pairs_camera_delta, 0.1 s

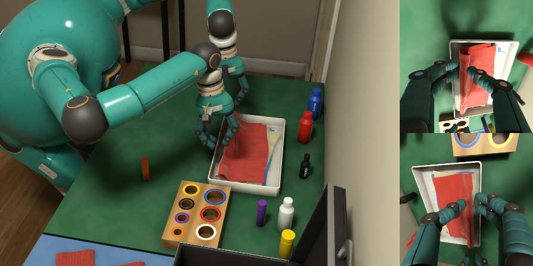R 54 19 1172, 18 80 57, -96 2 28, 14, tips 0 -9 146, 12 23 146, -12 23 147. L 94 -90 1321, 17 80 58, 96 -1 -27, 15, tips 0 9 146, 12 -23 146, -12 -23 147. Base. Camera 847, 0 -79 -62

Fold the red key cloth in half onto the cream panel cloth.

R: position x=-5 y=-3 z=-4 rotation rx=+0.0 ry=-0.1 rz=+0.1 grip=+1 thumb thumb_x=+0 thumb_y=+0 thumb_z=+0 index index_x=+0 index_y=+0 index_z=+0 middle middle_x=+0 middle_y=-1 middle_z=+0 | L: position x=-2 y=-8 z=+2 rotation rx=+0.1 ry=-0.1 rz=+0.0 grip=+1 thumb thumb_x=+0 thumb_y=+0 thumb_z=+0 index index_x=+0 index_y=+0 index_z=+0 middle middle_x=+0 middle_y=+0 middle_z=+0
